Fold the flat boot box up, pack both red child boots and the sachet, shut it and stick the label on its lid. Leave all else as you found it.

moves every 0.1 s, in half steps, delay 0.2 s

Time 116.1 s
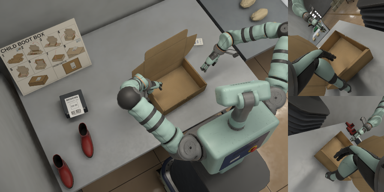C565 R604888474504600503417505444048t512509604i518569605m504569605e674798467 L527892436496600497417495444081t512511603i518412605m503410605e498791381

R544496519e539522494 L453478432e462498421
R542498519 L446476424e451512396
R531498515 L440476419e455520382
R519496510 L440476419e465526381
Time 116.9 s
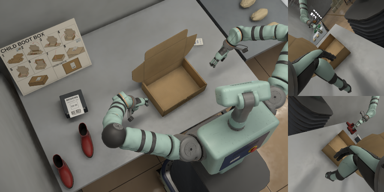C565 R617888480504600503417505444048t512509604i518569605m504569605e685803464 L508884408496600498417495444081t513511603i518412605m503410605e485794341

L491494489
L498496496
R502498498
hold
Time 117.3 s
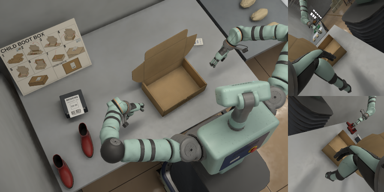C565 R617888480504600503417505444048t512509604i518569605m504569605e685803464 L503883402496600497417495444081t513511603i518412605m503410605e484798331

hold
hold
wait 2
L501492488
L505488476
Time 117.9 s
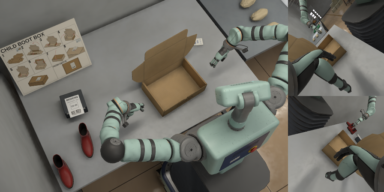C565 R617888480504600503417505444048t512509604i518569605m504569605e685803464 L503883402496600497417495444081t513511603i518412605m503410605e484798331

L509482457
L512474443
L513472437
L511474437e523558418
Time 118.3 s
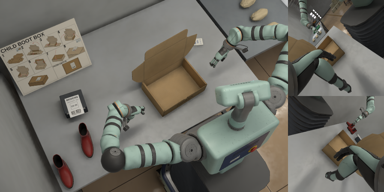C565 R617888481504600503417505444048t512509604i518569605m504569605e685803464 L504880395496600497417495444081t513511603i518412605m503410605e485801323

L507480453e520534444
L505486470e513514469
L504492486e505506489
L503496494498500500500
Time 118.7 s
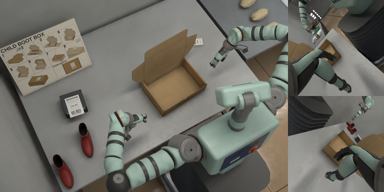C565 R617888480504600503417505444048t512509604i518569605m504569605e685803464 L506876384496600497417495444081t513511603i518412605m503410605e489813305

hold
hold
hold
L502496502502500500500
L501496510506498501500
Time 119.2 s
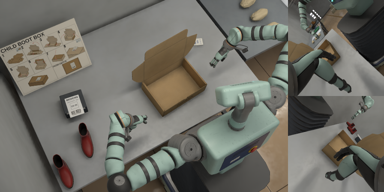C565 R617888480504600503417505444048t512509604i518569605m504569605e685803464 L507875383496600496417494444081t513511603i518412605m503410605e490814303

L502494520514498500500
L500492532522498498500e499484510
L499490546528494499500e496478514
L498488558534490500500e494484517
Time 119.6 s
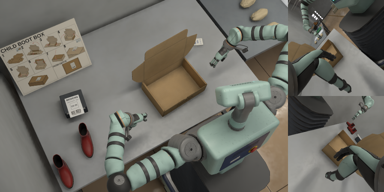C565 R617888480504600503417505444048t512509604i518569605m504569605e685803464 L507875386496600502418497443081t513511603i518412605m503410605e490814303

L493484568540486500500e494486521
L486484573542482503500e491486523
L475484578544474505500e487492527
L463486578546468507500e487498529
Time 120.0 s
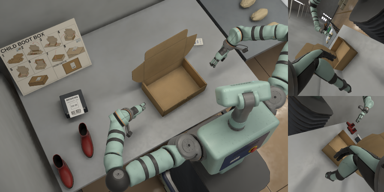C565 R617888480504600503417505444048t512509604i518569605m504569605e685803464 L505872401494595529423514438081t513511603i518412605m503410605e489809307

L452490573543460509500e483502530
L439498562537452512500e481510530
L425508542528444517500e483518530
L419518521520440518500e483526526
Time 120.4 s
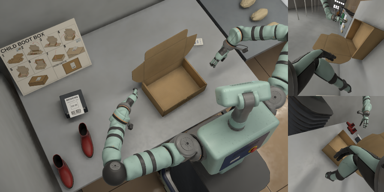C565 R617888480504600503417505444048t512509604i518569605m504569605e685803464 L497870417481583552437530429081t513511603i518412605m503410605e486809313

L414532497508436521500e484536520
L414542473498436522500e485542510
L421550449489440523500e489544509
L431552432481444522500e492542503
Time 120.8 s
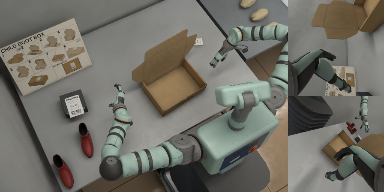C565 R617888480504600503417505444048t512509604i518569605m504569605e685803464 L475876422444571544473534410081t513511603i518412605m503410605e482814318

L444548423476448519500e494540501
L456542421472454517500e496540500
L468536426472462513500e498538498
L479528435475472511500e499528494
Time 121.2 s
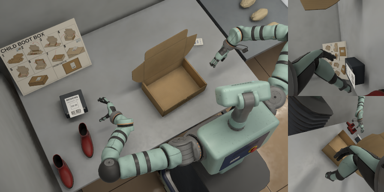C565 R617888480504600503417505444048t512509604i518569605m504569605e685803464 L460887406424565506507518402081t513511603i518412605m503410605e481822318

L488518448479480508500e500524496
L494508465485486504500
L498504482
L501498494498498502500
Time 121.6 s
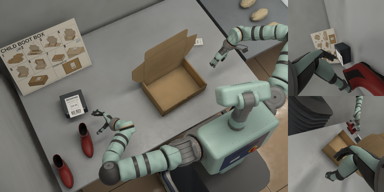C565 R617888480504600503417505444048t512509604i518569605m504569605e685803464 L456893392421558480525502403081t513511603i518412605m503410605e481828316

hold
hold
hold
hold
hold
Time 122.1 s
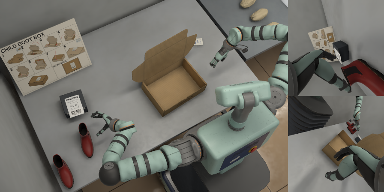C565 R617888480504600503417505444048t512509604i518569605m504569605e685803464 L456893391421557478527500404081t513511603i518412605m503410605e481828316

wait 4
L490504497
L476514495
L461524492
L451532489
L453530489
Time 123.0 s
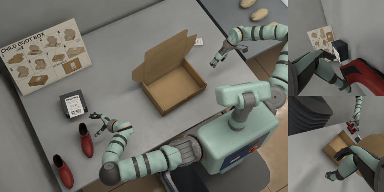C565 R617888480504600503417505444048t512509604i518569605m504569605e685803464 L452896390421557478527500404081t513511603i518412605m503410605e481829316

L459524489502500500500
L467520490
L475516491
L487508494
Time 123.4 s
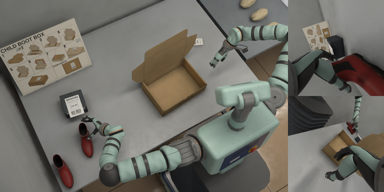C565 R617888480504600503417505444048t512509604i518569605m504569605e685803464 L443902388421557478527500404081t513511603i518412605m503410605e481831316

hold
hold
Lt500492501i500503500m500503500
Lt500487501i500509500m500509500
Lt500485501i500511500m500512500
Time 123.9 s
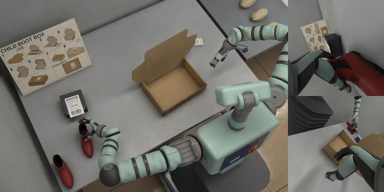C565 R617888480504600503417505444048t512509604i518569605m504569605e685803464 L439905387421558478527500404081t513511603i518412605m503410605e481833316

Lt500499500i500509499m500512500
Lt500493501i500502501m500500501
Lt501480501i499510503m500501501
Lt502465498i499517503m500505500
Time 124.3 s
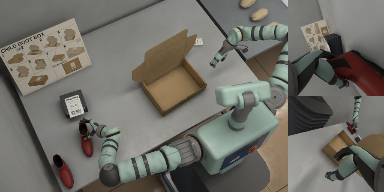C565 R617888480504600503417505444048t512509604i518569605m504569605e685803464 L439905387421558478527500404070t513502604i518419605m503421605e481833316

Lt502464496i499523501m500509499
L502492498i499526500m500510499
L506470501
L510446503
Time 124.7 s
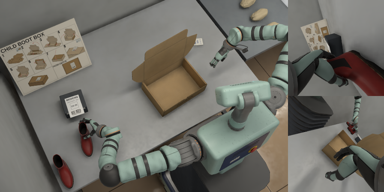C565 R617888480504600503417505444048t512509604i518569605m504569605e685803464 L439905387421558478527500404066t512497605i518418606m503421606e481833316

L519434508i499523500
L527430513
L531436515
L531448515
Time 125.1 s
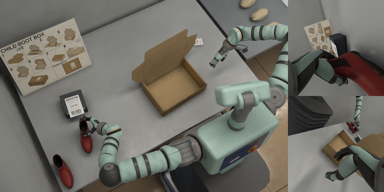C565 R617888480505600503417505444048t512509604i518569605m504569605e685803464 L440897388421558478527501404062t513496605i518421606m503423605e481826315

L525462511
L517476506
L508486503
hold
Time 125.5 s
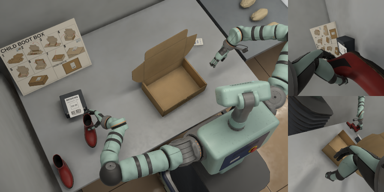C565 R617888480504600503417505444048t512509604i518569605m504569605e685803464 L447885392421558478527501404061t513495605i517421606m503423605e482821315

hold
hold
L512494503500500496500
L525490509501498492500
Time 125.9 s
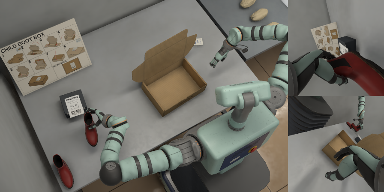C565 R617888480504600503417505444048t512509604i518569605m504569605e685803464 L448883392421558478527501404061t513495605i517421606m503423605e482820315

L544486517504498484500
L561484527508498479500
L577480535509496473500
L586478540510494467500t500470495m501507500
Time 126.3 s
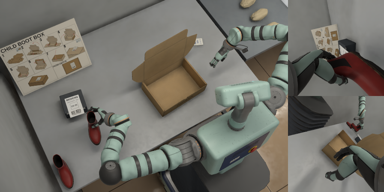C565 R617888480505600503417505444048t512509604i518569605m504569605e685803464 L453882395425563478528500404060t513495605i518421606m503424605e482821316

Re498502502 L592478540512496465500e488518535
L592478542512496465500e487520543
L592478542512496465500
L590478540512496465500
